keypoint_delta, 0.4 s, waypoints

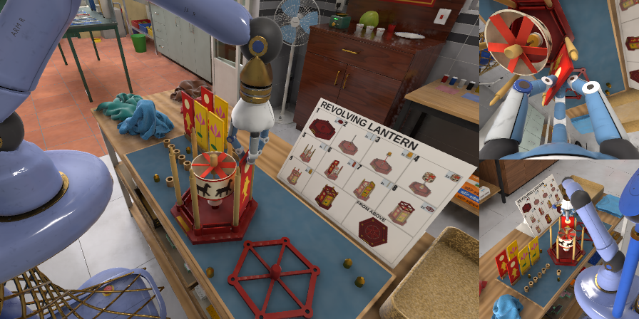R 33 358 465, -3 100 0, 92 3 -40, 1, tips 0 -11 146, 5 5 145, -5 5 145. Base. Camera 1396, 2 62 79, 100 -4 0

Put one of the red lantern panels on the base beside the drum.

R500511500488499506513500495t500521487i479485482m521485482 B500501500
